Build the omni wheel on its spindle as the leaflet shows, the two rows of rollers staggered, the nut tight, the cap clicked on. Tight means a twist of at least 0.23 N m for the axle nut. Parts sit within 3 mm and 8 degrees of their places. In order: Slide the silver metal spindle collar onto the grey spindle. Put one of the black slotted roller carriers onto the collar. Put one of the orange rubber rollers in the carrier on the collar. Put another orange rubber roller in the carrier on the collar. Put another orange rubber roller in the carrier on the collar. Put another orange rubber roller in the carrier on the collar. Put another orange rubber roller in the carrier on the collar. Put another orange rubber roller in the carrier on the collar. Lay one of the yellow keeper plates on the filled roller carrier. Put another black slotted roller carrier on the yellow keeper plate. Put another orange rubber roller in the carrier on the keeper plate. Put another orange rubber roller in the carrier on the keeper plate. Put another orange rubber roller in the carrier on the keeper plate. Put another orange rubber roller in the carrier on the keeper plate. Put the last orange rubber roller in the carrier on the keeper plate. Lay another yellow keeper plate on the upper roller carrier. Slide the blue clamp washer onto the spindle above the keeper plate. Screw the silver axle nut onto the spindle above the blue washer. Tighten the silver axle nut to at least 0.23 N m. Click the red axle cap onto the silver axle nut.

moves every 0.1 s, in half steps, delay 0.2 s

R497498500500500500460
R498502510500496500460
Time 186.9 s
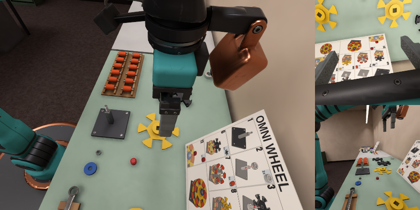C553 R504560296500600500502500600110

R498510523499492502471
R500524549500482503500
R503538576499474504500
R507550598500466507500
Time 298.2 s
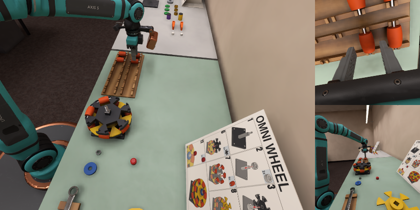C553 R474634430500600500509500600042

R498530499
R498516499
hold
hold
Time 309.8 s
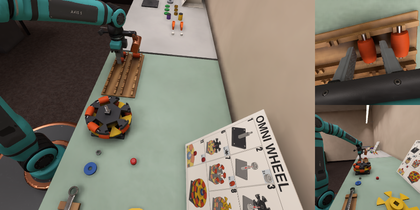C553 R454641432500600500509500600042

R498498499501500498460
R498498499500500500465
hold
R500494497
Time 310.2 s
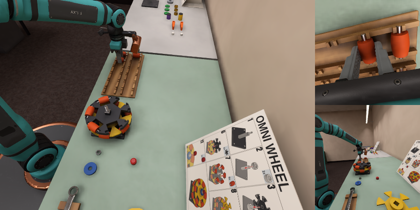C553 R454641432500600500509500600026

R500480497
R499462494
R499438477501496498500
R503422453501494498500
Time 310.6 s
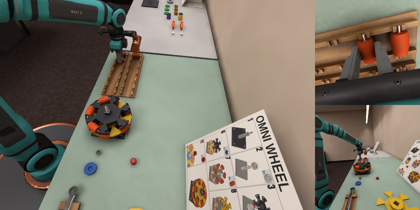C553 R454640432500600500509500600026

R505426416500490500500
R510440388500486500500
R512454367500482500500
R512462357498482499500
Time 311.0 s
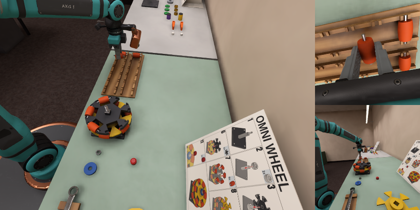C553 R455629424500600501505499600026

R512464354498480499500
R513466353498480499500
R514466354498480499500
R514468354498482499500
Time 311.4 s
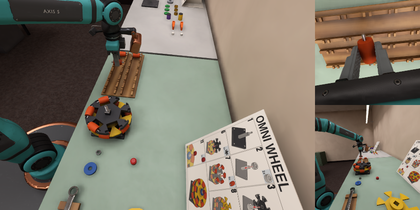C553 R457623402500600501495499600026

R514468354498482499500
R513466353498482499500
R513466353498480499500
R513466353498480499500
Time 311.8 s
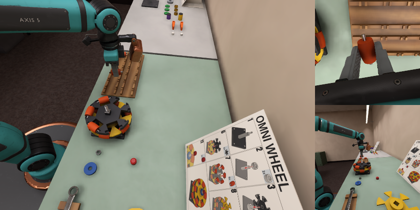C553 R460618379500600501485499599026

R513468353497480500500
R514468354496482499500
R514468354496482499500
R514468354498480499500
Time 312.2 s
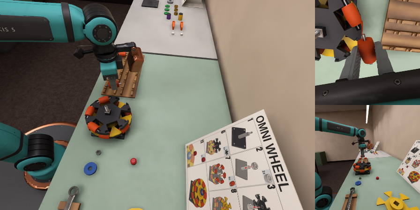C553 R462613355500600501474499597026

R514476354498480499500
R514492358498482499500
R509526382497484500500
R506556411497488500500
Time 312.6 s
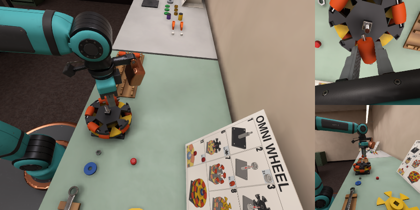C553 R464609332500600501464499593026

R503564446
R502556472
R501534488
hold
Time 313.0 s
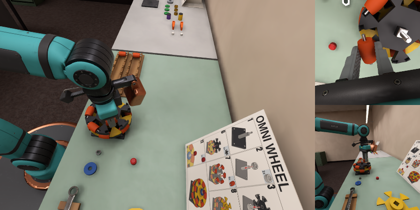C553 R465617319500600501458499591026

R498506499
hold
hold
hold
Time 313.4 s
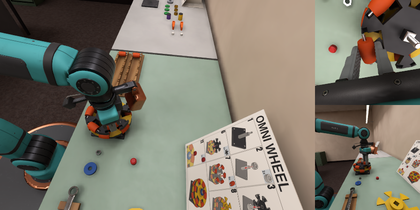C553 R466620318500600500458500591026

hold
hold
R499498502
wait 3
R499508502
R499518502
R499526502
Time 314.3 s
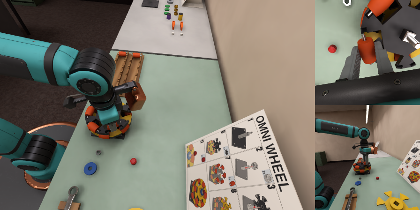C553 R466620318500600500458500591026

R499528502
R497526500
R497524500
R497520500
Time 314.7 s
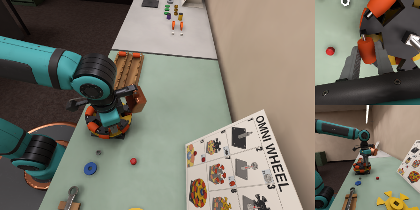C553 R466625318500600500458500591026

R500518500
R500512500498498499500
hold
R497500500
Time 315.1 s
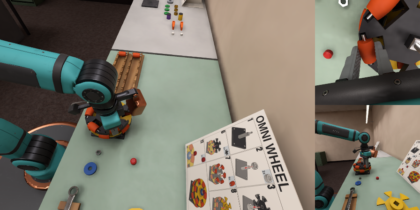C553 R466628318500600500458500591026

hold
hold
hold
R497498500500500500515
R498498499500500500508
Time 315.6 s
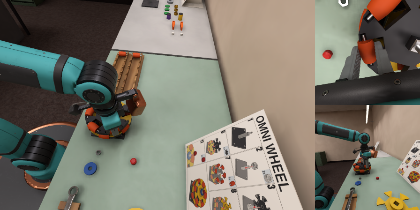C553 R466629318500600500457500590026

hold
hold
R499490502
R497474500
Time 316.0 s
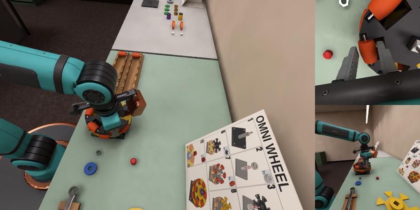C553 R466629318500600499457500590034

R498448503
R498422510501502498500
R502414536501504498500
R504426571500510500500
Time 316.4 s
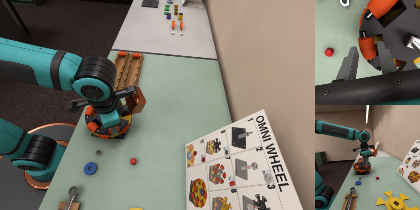C553 R466624318500600500457500590034

R507454605500512500508
R507486627502516501500
R507508637502516501500
R507518639502518501500
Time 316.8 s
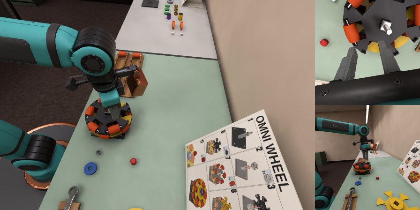C553 R467613330501600499462501592042

R508522642502518501500
R508524642503518500500
R508524642501516498500
R508524642501516498500
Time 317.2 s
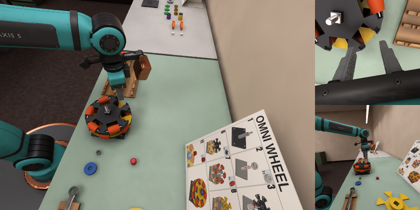C553 R468616352500600499471501596042

R508524642503516500500
R508526642503518500500
R508524642503518500500
R508526642502518501500
